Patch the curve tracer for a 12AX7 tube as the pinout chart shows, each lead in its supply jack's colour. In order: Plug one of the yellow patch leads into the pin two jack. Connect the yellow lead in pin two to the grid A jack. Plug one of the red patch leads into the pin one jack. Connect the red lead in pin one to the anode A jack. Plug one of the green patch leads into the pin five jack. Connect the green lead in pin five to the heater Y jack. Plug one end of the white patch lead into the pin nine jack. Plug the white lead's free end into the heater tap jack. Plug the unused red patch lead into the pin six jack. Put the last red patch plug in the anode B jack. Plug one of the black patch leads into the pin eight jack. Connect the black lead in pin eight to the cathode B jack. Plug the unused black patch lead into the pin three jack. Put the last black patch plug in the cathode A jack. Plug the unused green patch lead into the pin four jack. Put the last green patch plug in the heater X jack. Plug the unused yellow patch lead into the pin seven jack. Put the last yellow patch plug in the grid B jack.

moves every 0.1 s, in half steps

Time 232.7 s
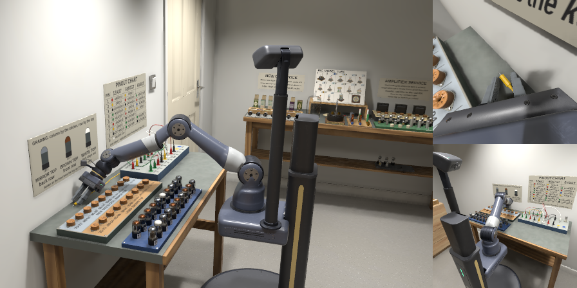C518 R358691642447567447424492565028e465614673

hold
R502498501500500500472
hold
hold
hold
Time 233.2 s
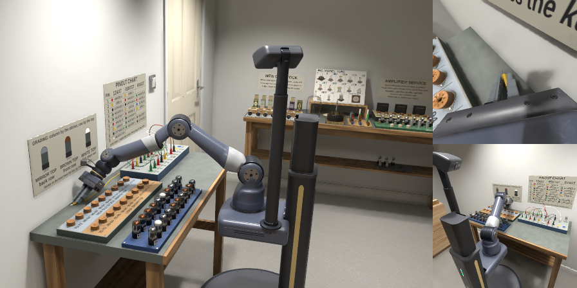C518 R358691642447567448424492565011e465614673

hold
hold
hold
hold
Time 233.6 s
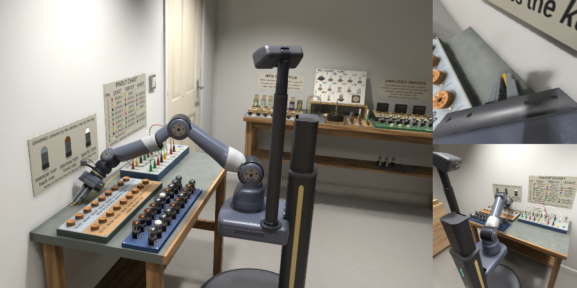C518 R358691642447567447424492565010e465614673

R502480501
R504456501
R506432500503498503500
R510418501506498506500
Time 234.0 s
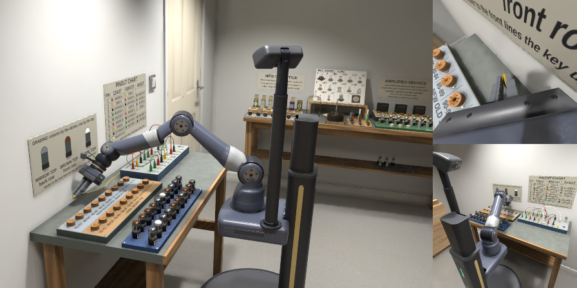C518 R359680642447567448424490564010e467610673

R516404501511496512500
R521398500518492516500
R523392501521492519500
R524392503521492521500
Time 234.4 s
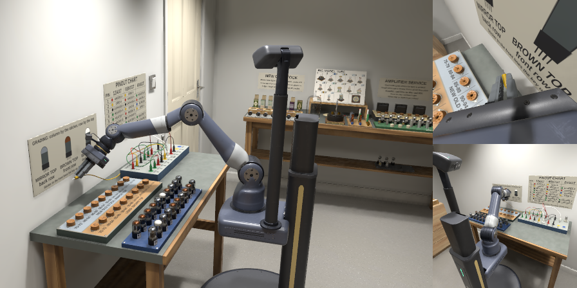C518 R363658642441566454424472558010e478597672

R523392505523492522500
R522392505524490522500
R522392503526490523500
R522390505526490523500
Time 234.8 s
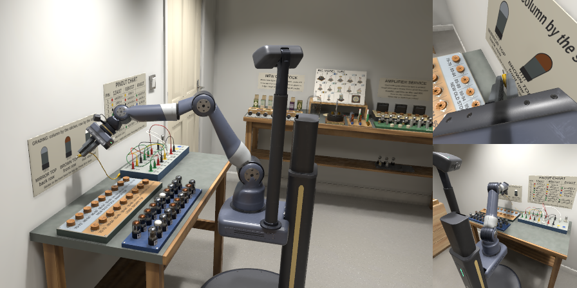C518 R368635643433563462427449545010e490587671

R522394505526490525500
R521394507528490525500
R525396508528490525500
R532400512526490523500
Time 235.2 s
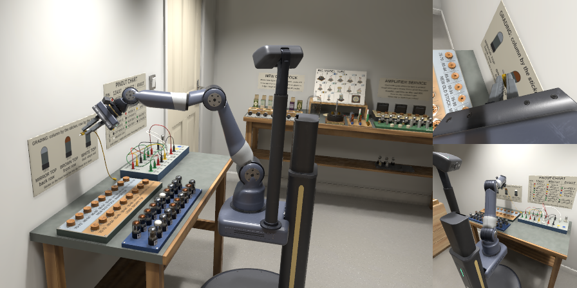C518 R373612644424557469436428526010e500580670

R548414521525488520500
R566428531526486519500
R584452541521486513500
R594474546518486508500
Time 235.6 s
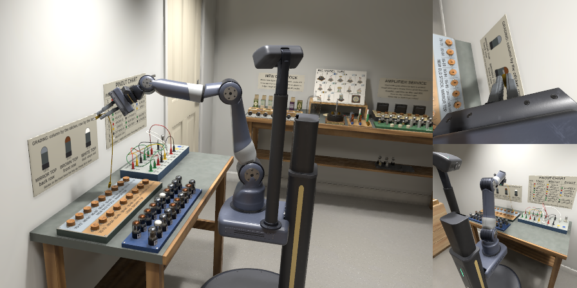C518 R388599652420552471444418507010e516574672

R597488551515486505500
R595496551514486502500
R598498550514486502500
R598498550514486502500
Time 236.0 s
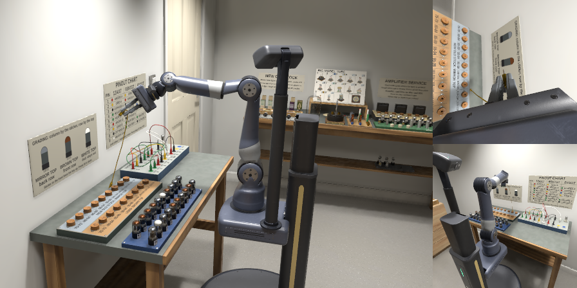C518 R409598662421553468447416491010e537570674

R595498551514488502500
R597498551516488503500
R597498551516486503500
R596498553514486502500
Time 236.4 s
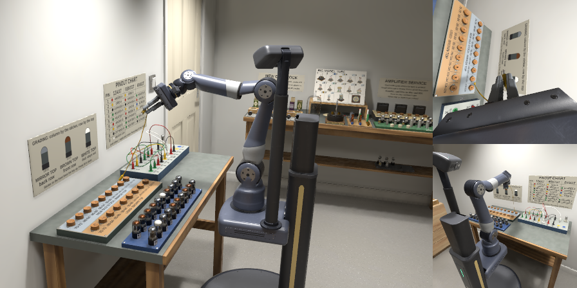C518 R431597673423554466451416477010e555570670

R593500557514488502500
R590502562514488502500
R583504570513488500500
R576506578513488500500
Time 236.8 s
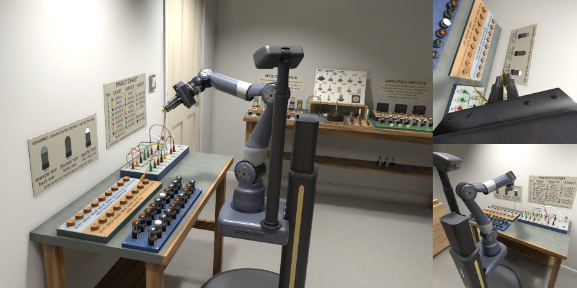C518 R450598687425556465456418464010e563573661

R569510587512488502500
R564512591512488502500
R557512593510490501500
R556512595510490501500
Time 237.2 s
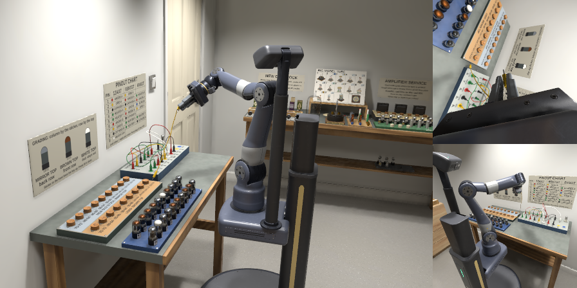C518 R464600706427557463462420453010e554572657

R554512595510490501500
R554512595510490501500
R555512597510490501500
R555514599512490502500
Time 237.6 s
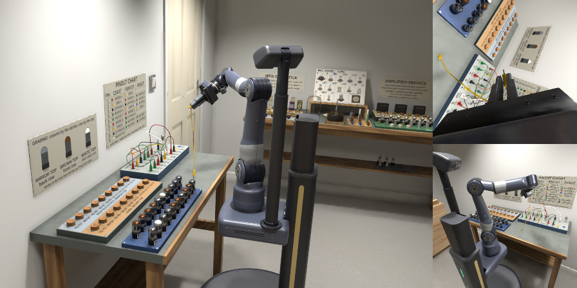C518 R476602726428559462468424444010e545570667

R549516597514488502500
R538520598514486502500
R504532594520482504500
R468542582523478505500
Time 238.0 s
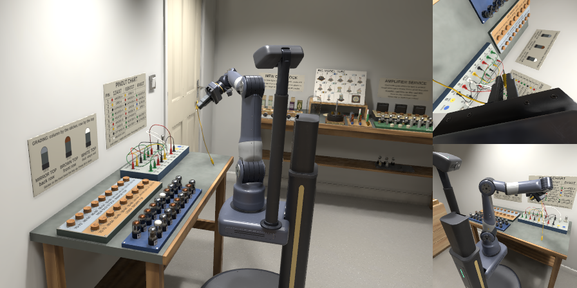C518 R480608746431561461478431431010e540570685

R443546568525476506500
R433548561527474506500
R428548555529474507500
R428548555527476506500
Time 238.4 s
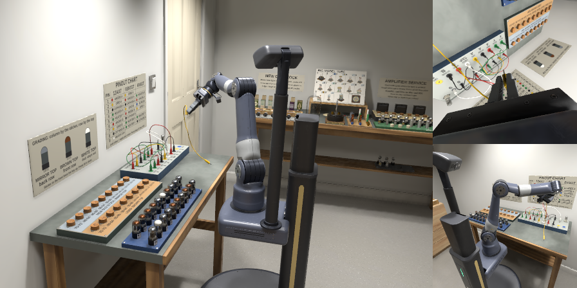C518 R466618759436566461497447415010e533575701

R426550554527476508500
R424554554527478508500
R423554551525478508500
R424556549523480507500
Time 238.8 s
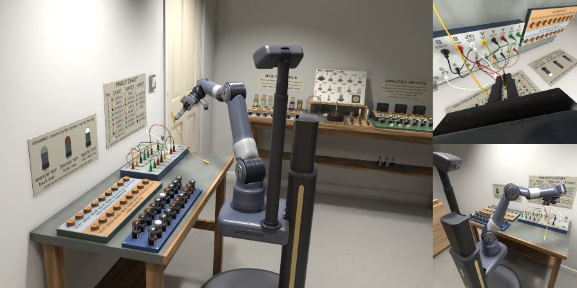C518 R449630771439570463515464408010e523583716

R424560549521480507500
R426560548521482507500
R427560546519482506500
R425560546519482506500
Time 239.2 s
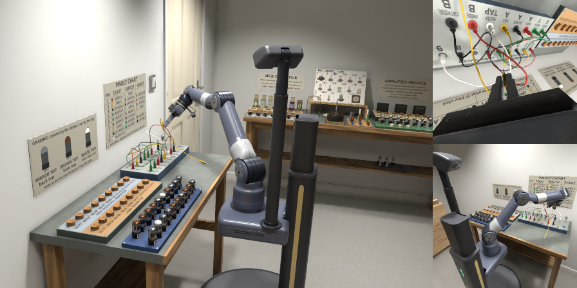C518 R432644782441573464530479407010e511596729

R425562546521484507500
R430566543519484506500
R446576531515486505500
R467586519511490504500
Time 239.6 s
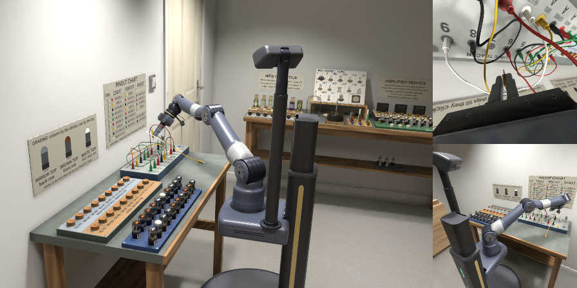C518 R419660790443575467542492409010e500614739

R487582508508494502500
R503572505506498502500
R518548508
R527524513
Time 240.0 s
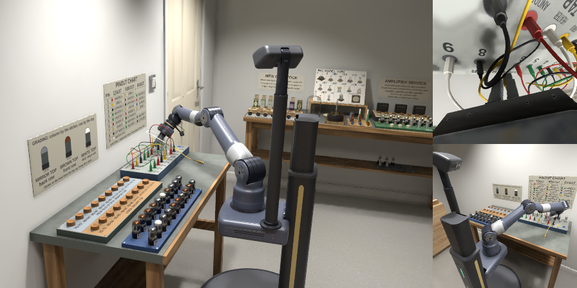C518 R420674792442575468543495410010e499618741

R520508510
hold
hold
hold
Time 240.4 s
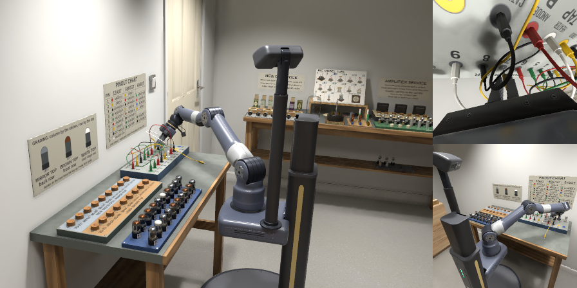C518 R421675793442575468543495410010e500618741

hold
R501496496
hold
hold
hold
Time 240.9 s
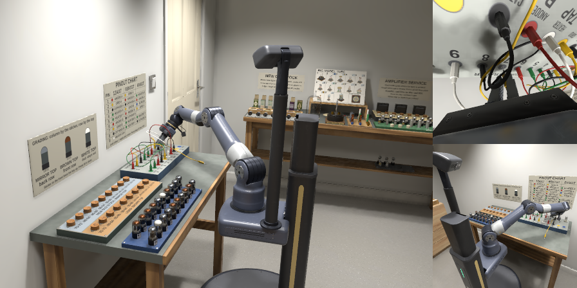C518 R421674793442575468543495410010e500618741

R501500498501500503500
R503500497506500506500
R503502497506500506500
R503506497503500503500
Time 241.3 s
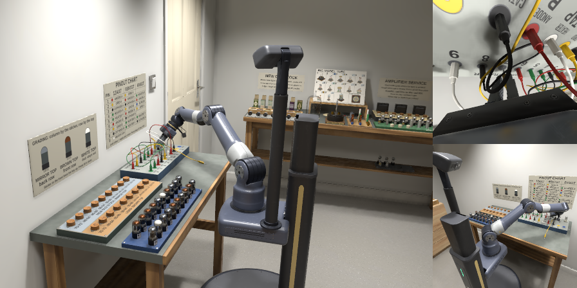C518 R421675793440574471543500410010e501615740

R503510499
R503510499
R503510499
R501512498
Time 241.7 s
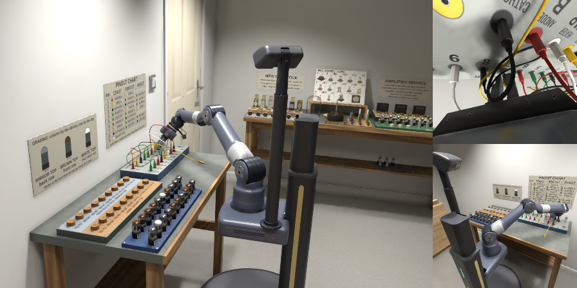C518 R421677793439574471543500410010e501615740

R501514496
R501514496
R501516496
R501518496
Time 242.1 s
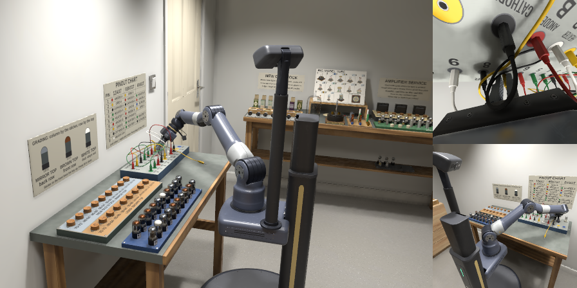C518 R421678793439574471543501410010e501615740

R501522496
R501524496
R501526496
R501526496
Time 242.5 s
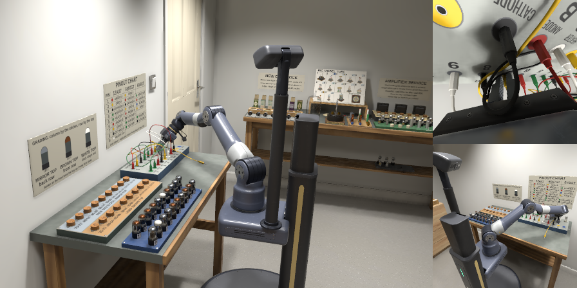C518 R421680793438573471543501410010e501616741

R501532496
R501536496
R500500500501500498500
R501500498
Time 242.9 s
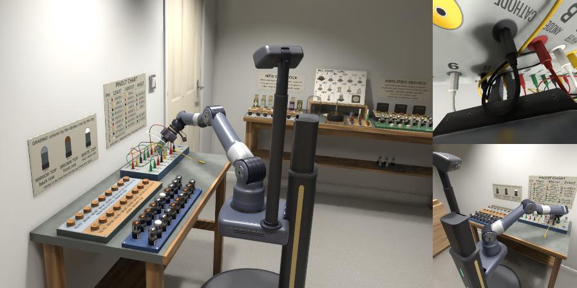C518 R421680793438573471543501410010e501616741

R501500498501500496500
hold
hold
hold
R501502496501498496500
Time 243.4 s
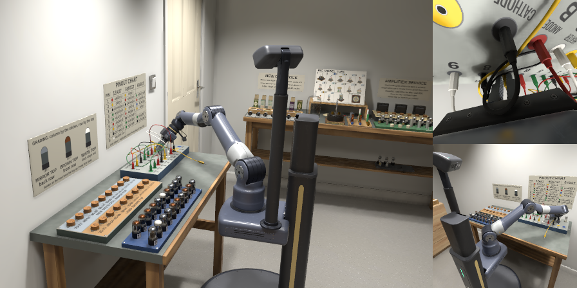C518 R421680793438573471543501410010e501616741

hold
hold
R501498498500500500500
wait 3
R501498498500500500510
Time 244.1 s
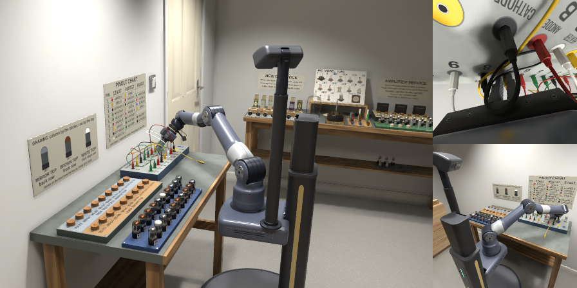C518 R421680793439574471543501410010e501616741

R501498498500500500509
hold
hold
R503498499
R511488504
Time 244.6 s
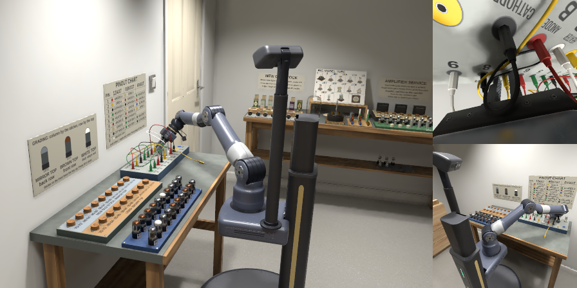C518 R422679793439574471544500410019e501616741

R525474508
R538456514499502496500
R546444519500504492500
R555446513501506484500
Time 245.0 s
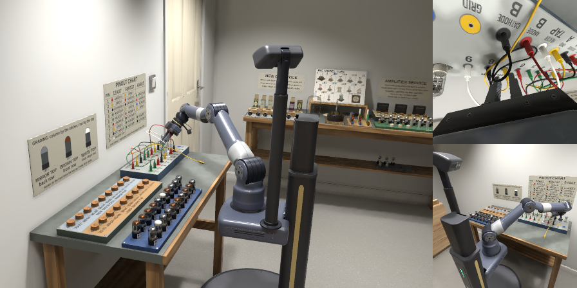C518 R430670797442577473541499409019e505612740

R562454503502510473503
R559468491501514469500
R557480484502514467500
R554486481503514465500
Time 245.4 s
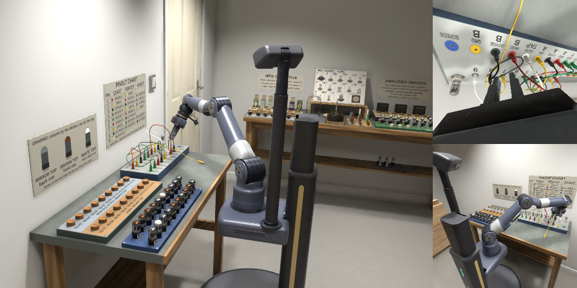C518 R443664795460589479531491405022e508604735

R552486481503514465500
R552488481503514465500
R552488481503514465504
R550486480502514467500
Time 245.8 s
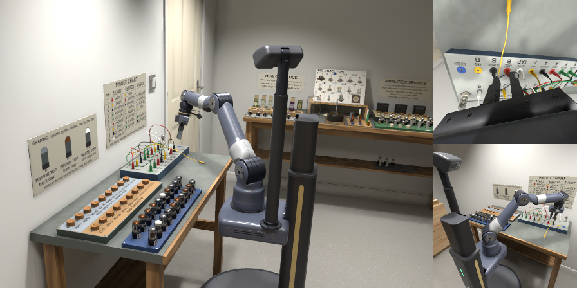C518 R454661791482597484517487402026e509598730

R550486480502514467504
R552486481503514465500
R552488483503514465500
R550486480503514465500
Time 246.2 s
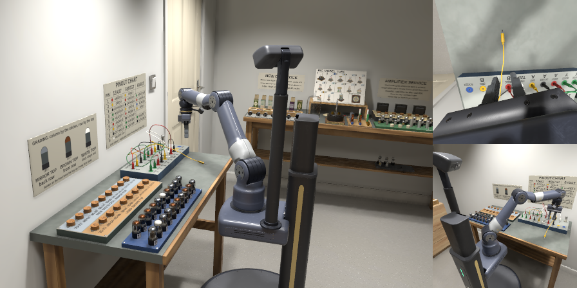C518 R466658787506599486503486401027e509594726

R550488480503514465503
R550496482503514465500
R545508483502514467500
R539528483502514467500
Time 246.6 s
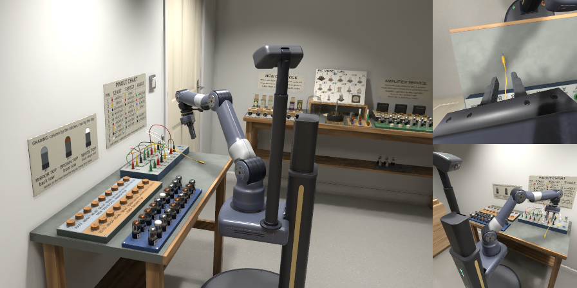C518 R476659783529595486488489401030e508593723

R534546486503514465500
R528564490503514465500
R521574492502514467500
R518574491501514469500
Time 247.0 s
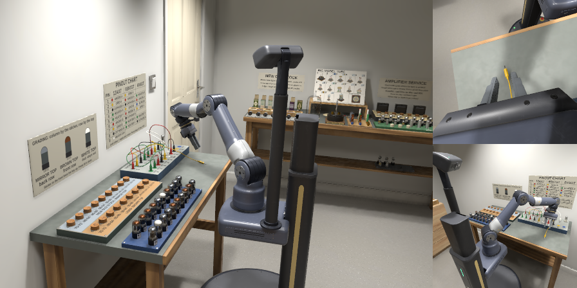C518 R481674781551584483475495403030e502599727

R515564492502512473500
R512552495502508480500
R510540495500506485500
R508522496500504492500
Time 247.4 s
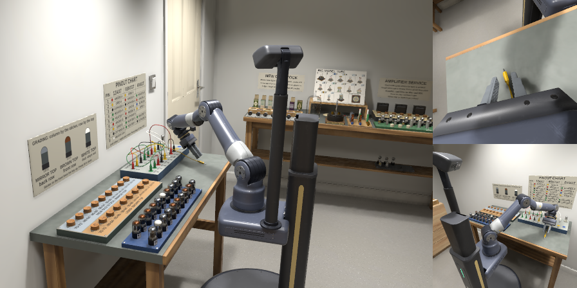C518 R484684780562576480469500405030e497607731

hold
hold
R500498500
R500498500500500500496
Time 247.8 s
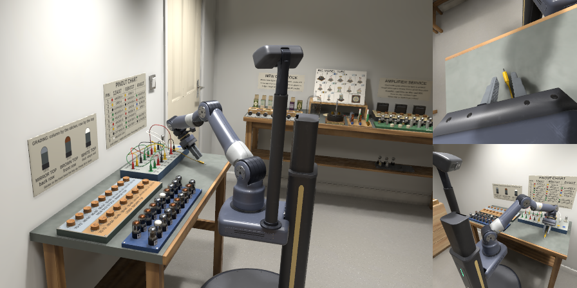C518 R484685780562576480469500405029e496608731

R504502499501498504500
R508506496503494509495
R510506495504492514500
R510508495503490516497
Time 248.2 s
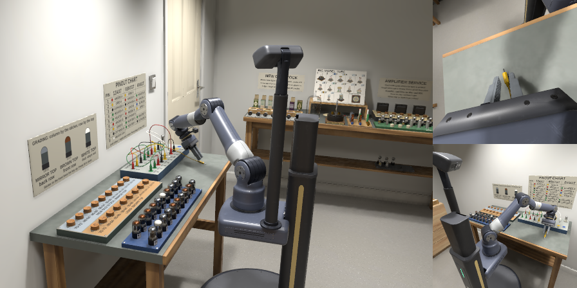C518 R485686780557581484473500404018e499604729

R509512497502492513500
R507514498503494509500
R504516499
R503516499
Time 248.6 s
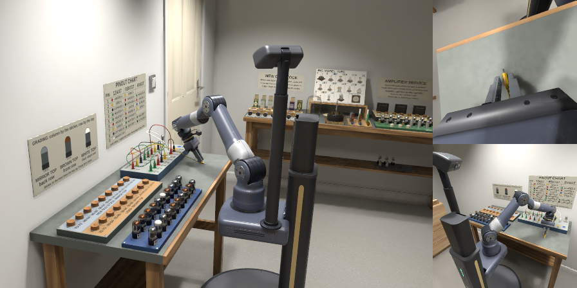C518 R486690779553584488477500403018e501601728

R503512499
hold
hold
R500498500500500500482
hold
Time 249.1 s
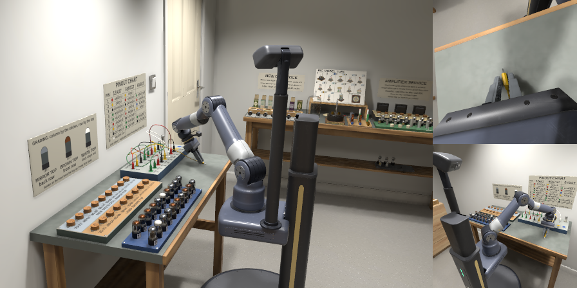C518 R486691779553584488477500403018e501601728

hold
R503498499
hold
hold
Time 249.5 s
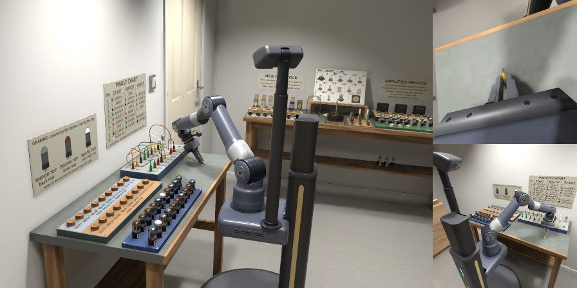C518 R486691779553584488477500403010e501601728

R501482498502500507500
R500466500503500516500
R497456503505500523500
R489458509507500525500
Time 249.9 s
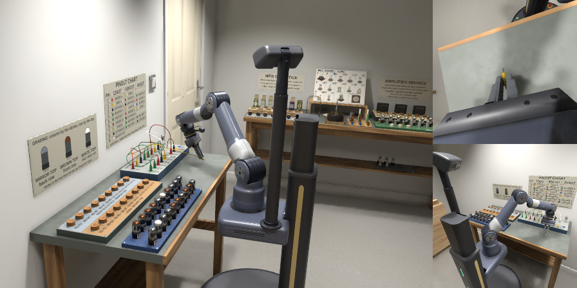C518 R486684780542590490477500403010e505596725

R477466520507500530500
R468476530508500534500
R462480534508500536500
R460482534509500537500
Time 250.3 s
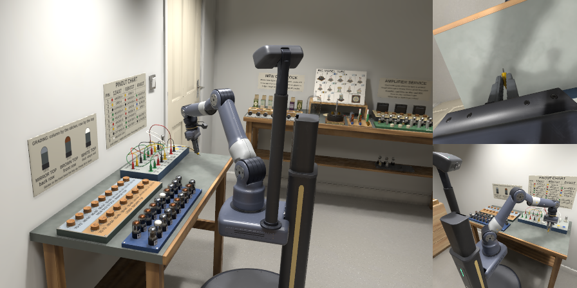C518 R478679787518598496477500403010e510592723

R462482534509500537500
R462482534509500537500
R462482534509500537500
R461482532509500537500
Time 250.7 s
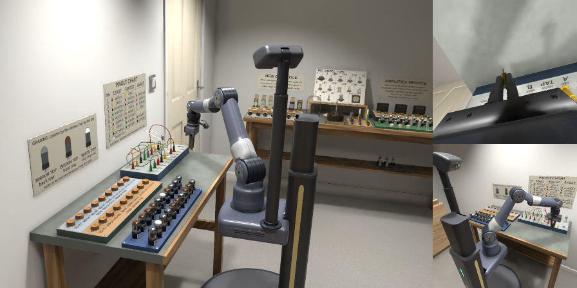C518 R470675794491600503477501403010e514590723

R463482532509500537500
R463482532509500537500
R462482534510500535500
R463482532508500534500
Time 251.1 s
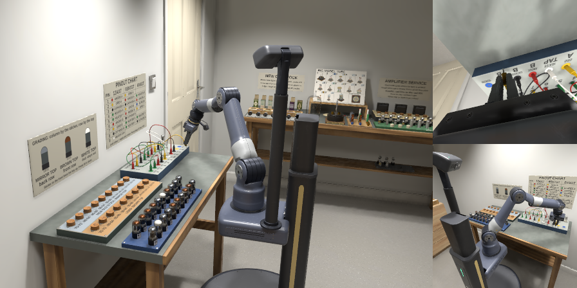C518 R461671802465593510476501403010e517590724

R463482532508500536500
R463484532508500534500
R464496527507500530500
R469510518507500525500
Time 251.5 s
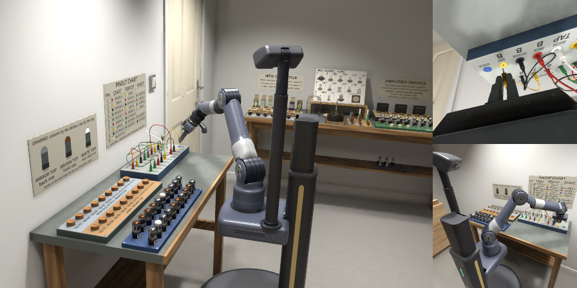C518 R453670808444581514476501403010e518592728

R476520511506500521500
R481522507503500516500
R489514501
R497504497501502503500
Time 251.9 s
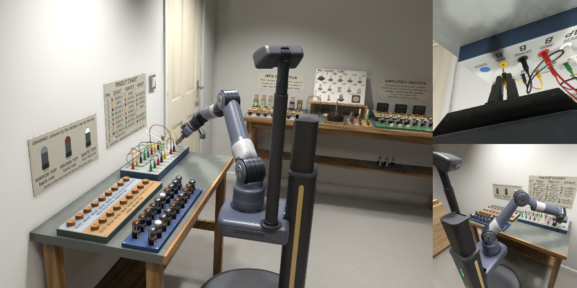C518 R449674810436575516476501403010e518594730

hold
R501498498
hold
R501502498499498502500
R501506496501498504500
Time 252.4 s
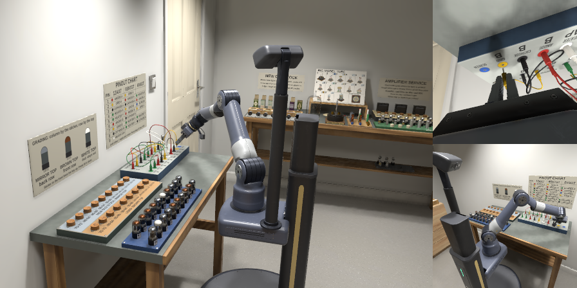C518 R449674810436575516476501403010e518594730

R502510494501500504500
R501510496
R501510498
R501510498
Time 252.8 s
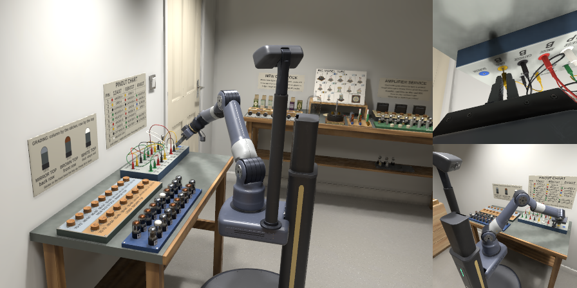C518 R449676809434574517476500403010e518594731

R501508498
R501510498
R501514498
R501516498
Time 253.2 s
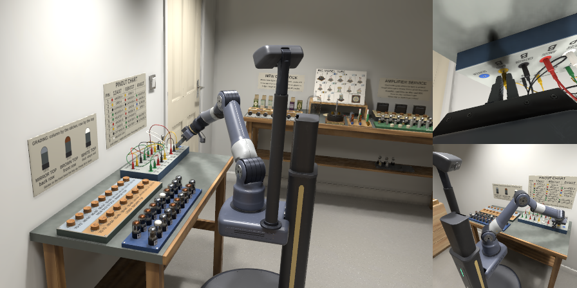C518 R449678809434573517476501403010e518595731

R501516498
R501520498
R501524498
R501526498
